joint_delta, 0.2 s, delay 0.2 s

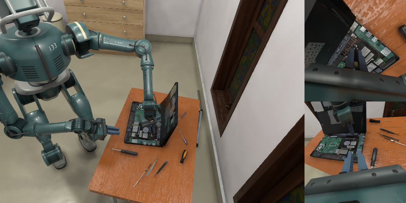R joints 18 2 -55 88 -148 37 -18, 399 191 131, 34 81 -47, 92 -40 -1, 14. L joints 83 53 -124 84 81 -50 -162, 468 379 74, 8 8 -99, -33 -94 -10, 9. Torso joints 230. Base. Camera 1032 -117 1069, -53 46 -71, 61 79 5

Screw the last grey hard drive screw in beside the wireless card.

L506505502506502493498491 B500500500
